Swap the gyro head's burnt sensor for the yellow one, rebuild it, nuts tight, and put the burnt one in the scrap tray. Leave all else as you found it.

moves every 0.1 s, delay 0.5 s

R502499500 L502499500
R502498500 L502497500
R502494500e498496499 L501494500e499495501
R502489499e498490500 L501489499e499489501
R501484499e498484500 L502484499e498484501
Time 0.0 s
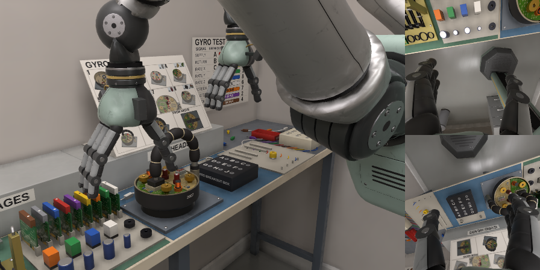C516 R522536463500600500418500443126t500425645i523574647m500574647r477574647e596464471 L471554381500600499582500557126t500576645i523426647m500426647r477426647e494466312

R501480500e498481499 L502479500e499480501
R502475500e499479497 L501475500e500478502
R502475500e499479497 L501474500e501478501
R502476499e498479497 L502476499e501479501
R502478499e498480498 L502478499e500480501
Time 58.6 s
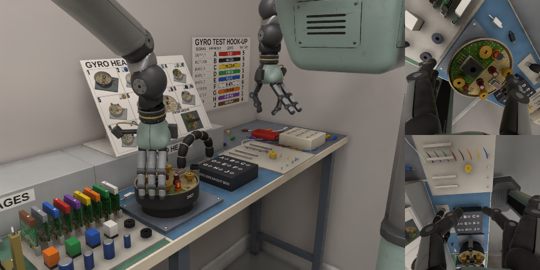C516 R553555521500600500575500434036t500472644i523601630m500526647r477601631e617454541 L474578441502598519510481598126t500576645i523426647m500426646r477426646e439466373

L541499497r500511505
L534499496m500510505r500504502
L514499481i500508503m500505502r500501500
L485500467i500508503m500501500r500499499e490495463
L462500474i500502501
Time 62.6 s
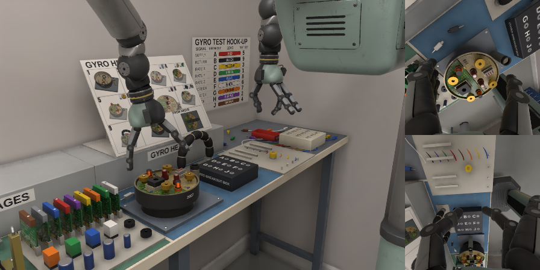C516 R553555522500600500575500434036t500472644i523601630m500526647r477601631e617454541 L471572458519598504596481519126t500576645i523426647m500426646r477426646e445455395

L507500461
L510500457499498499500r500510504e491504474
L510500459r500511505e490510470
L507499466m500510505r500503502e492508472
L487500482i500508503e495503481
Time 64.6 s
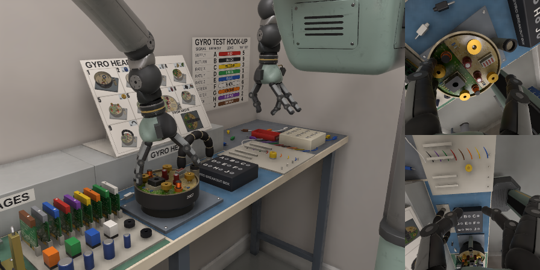C516 R552555521500600500575500434036t500472644i523601630m500526647r477601631e617454541 L479578447518598505597481517126t500576645i523423645m500420644r477425646e442462390

L512499543
L532498532i500499500
L528498504
L514499477
L507500462
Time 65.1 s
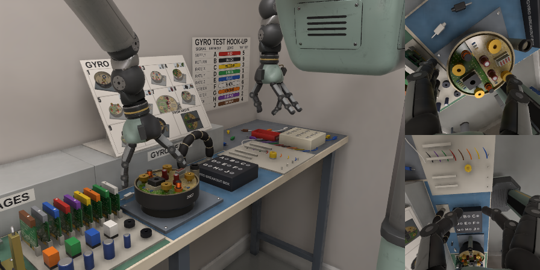C516 R553555521500600500575500434036t500472644i523601630m500526647r477601631e617454541 L469579449519598504596481519126t500576645i523427647m500427647r477426646e441461386

L509501456r500511505
L510500458r500512505
L507499465m500510504r500504502
L487500481i500508503m500505502r500500501
L464500505i500507503m500501501r500498500
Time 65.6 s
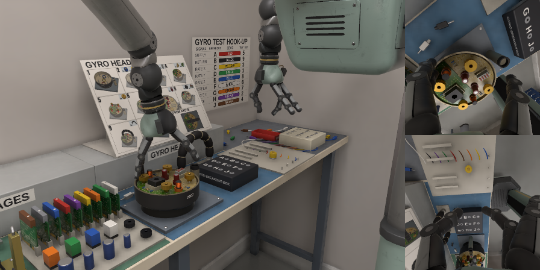C516 R553555522500600500575500434036t500472644i523601630m500526647r477601631e617454541 L478578455518598504597482517126t500576645i523426647m500426647r477416642e444462396

L466500529i500502501r500499499
L484499544m500499500
L512499543i500499500
L533498532
L528498503
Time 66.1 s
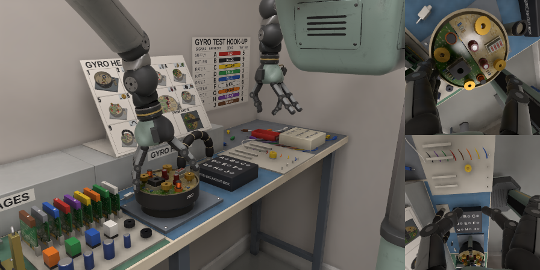C516 R553555521500600500575500434036t500472644i523601630m500526647r477601631e617454541 L476578441518598504596481518126t500576645i523425646m500427647r477426647e440461383

L514498477e496496489
L507500461
L509501456r500510505
L510500459r500512506
L507500466m500510504r500504502
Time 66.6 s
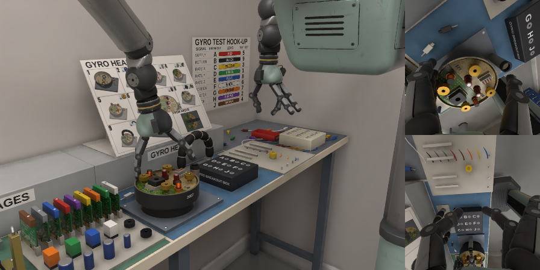C516 R552555522500600500575500434036t500472644i523601630m500526647r477601631e617454541 L475578460519598504596481519126t500576645i523426647m500426647r477426646e445463397

L487500482i500508503r500501500
L464500505i500508503m500501500r500498499
L467500528i500502501
L484500543
L511499544
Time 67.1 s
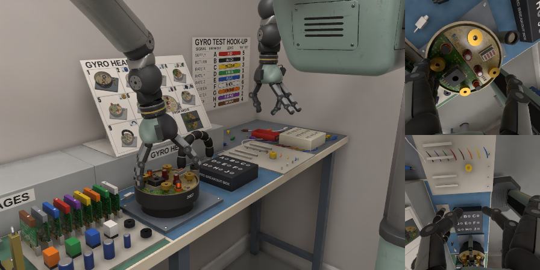C516 R552555521500600500575500434036t500472644i523601630m500526647r477601631e617454541 L480578443518598505597481518126t500576645i523418643m500424646r477427647e441461387

L532498532
L529498503
L514498477
L507500461r500503501
L509501456r500511505e492496476
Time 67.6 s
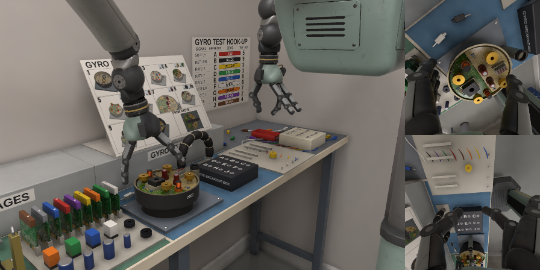C516 R552555522500600500575500434036t500472644i523601630m500526647r477601631e617454541 L469578454519598504596480519126t500576645i523426647m500426646r477426647e442462390

L510500459r500512505e494497478
L507499466m500510505r500504502
L487500481i500508503m500505502r500501500
L464499505i500507503m500501501r500499500
L466500529i500502501
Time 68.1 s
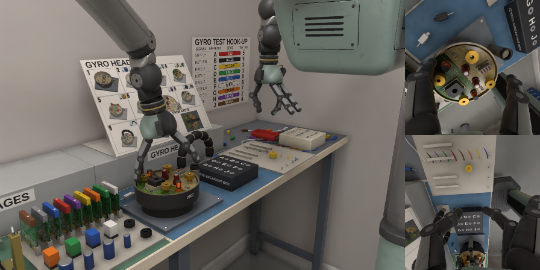C516 R552555522500600500575500434036t500472644i523601630m500526647r477601631e617454541 L479578451518598505597481517126t500576645i523426647m500419643r477421644e443463392

L481500542r500499500
L494500529
L500498509
hold
hold
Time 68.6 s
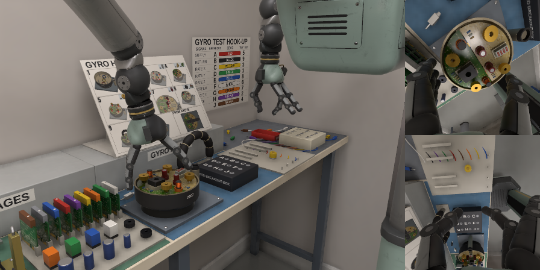C516 R553555521500600500575500434036t500472644i523601630m500526647r477601631e617454541 L471578443519598504596481519126t500576645i523426647m500426647r477427647e440461382

hold
hold
L499500500
L499500500
hold
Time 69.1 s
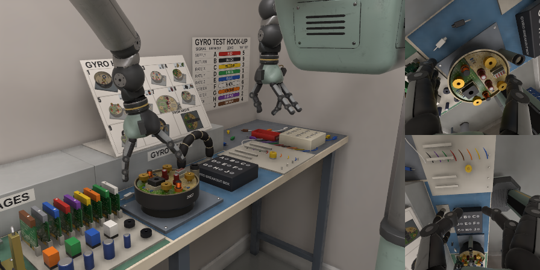C516 R553555522500600500575500434036t500472644i523601630m500526647r477601631e617454541 L469578454519598504596481519126t500576645i523426647m500426647r477426647e443462391

hold
hold
hold
L519499513
L535498522
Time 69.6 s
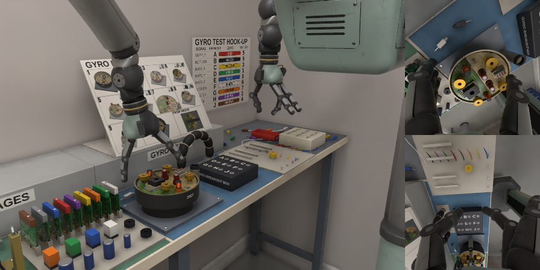C516 R553555522500600500575500434036t500472644i523601630m500526647r477601631e617454541 L468578454519598504596481519126t500576645i523426647m500426647r477426647e443462391

L529498504
L514498479
L508500463
L509500457r500511505
L510500459m500503501r500512505
L507499466m500510504r500504501
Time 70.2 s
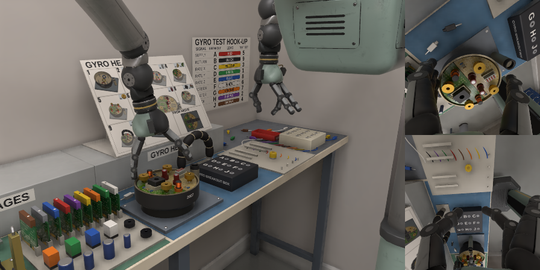C516 R552555521500600500575500434036t500472644i523601630m500526647r477601631e617454541 L475578459519598504596481519126t500576645i523426647m500426647r477426647e445463397

L487500481m500504501r500500499e497496485
L464500506i500506502m500501500r500498499
L466500529i500502500
L484500543
L512499543i500499500
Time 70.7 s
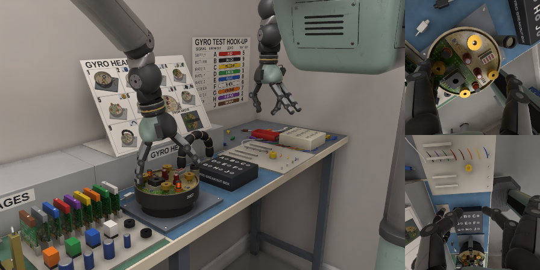C516 R552555521500600500575500434036t500472644i523601630m500526647r477601631e617454541 L479578445518598505597481517126t500576645i523419644m500423646r477427647e441462386

L532497533i500499500
L528498503
L514498477
L507500461
L509501456r500510505
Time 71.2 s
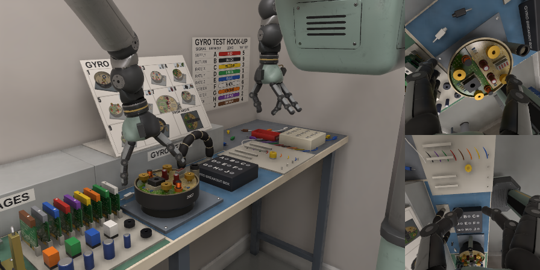C516 R552555521500600500575500434036t500472644i523601630m500526647r477601631e617454541 L469578451519598504596480519126t500576645i523427647m500427647r477426646e442462390

L510500459r500511505
L508499465m500509504r500504501
L493498478i500507503m500504502r500501500
L475495497i500505502r500498499e499492492
L477488508m500499500
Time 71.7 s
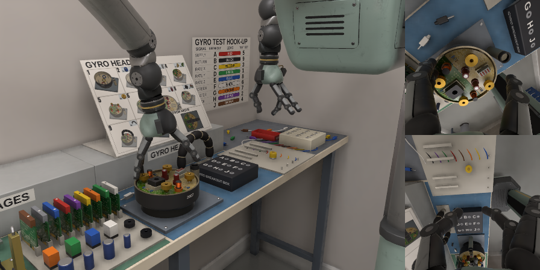C516 R553555522500600500575500434036t500472644i523601630m500526647r477601631e617454541 L478577453518598505597481517126t500576645i523426647m500424645r477418643e443462392

L488483512m500499500
L497487507
hold
hold
hold
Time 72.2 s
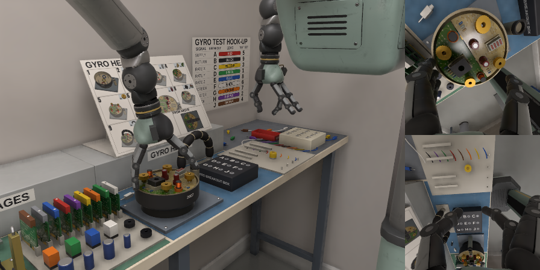C516 R553555521500600500575500434036t500472644i523601630m500526647r477601631e617454541 L476576440519598504596481519126t500576645i523426646m500427647r477427647e440460381

hold
hold
hold
hold
L501499499
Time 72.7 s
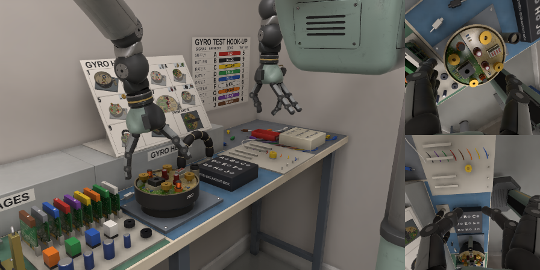C516 R553555521500600500575500434036t500472644i523601630m500526647r477601631e617454541 L473572443519598504596481519126t500576645i523426647m500425647r477426646e441457382

L501498499
hold
hold
hold
Li500498499r500498500
Li500490496r500491496
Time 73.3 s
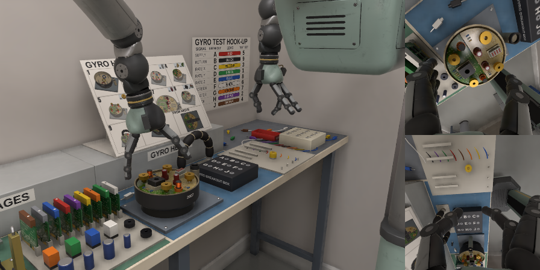C516 R553555522500600500575500434036t500472644i523601630m500526647r477601631e617454541 L473572443519598504596481519126t500576645i523426647m500425647r477426646e441457382

Li500483491r500483491
Li500481489r500481489
Li500484489r500485491
Li500486490r500488491
Li500492494r500491493
Li500495496
hold
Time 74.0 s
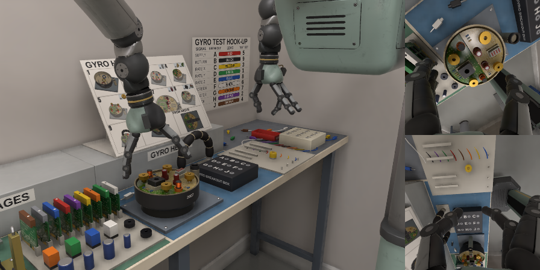C516 R553555522500600500575500434036t500472644i523601630m500526647r477601631e617454541 L473571443519598504596481519126t500576645i523418643m500425647r477418643e441457382

L501500501500501501500t500496500m500504500
L503501506500503502500t500493500m500508500
L504501510500504503500t500490500m500510500
L504501512500504504500t500490499m500510499
L503501511500503504500t500491499m500510499
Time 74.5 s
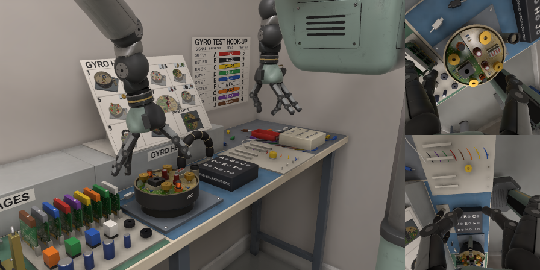C516 R553555522500600500575500434036t500472644i523601630m500526647r477601631e617454541 L473571443519598504596481519126t500576645i523399630m500425647r477398630e441457382

L503500510500503504500t500492500m500510500
L503500510500504504500t500493500m500510500
L503501510500504504500t500494500m500511500
L504501510499503503500t500493500m500511500
L504501510499503503500t500493500m500512500
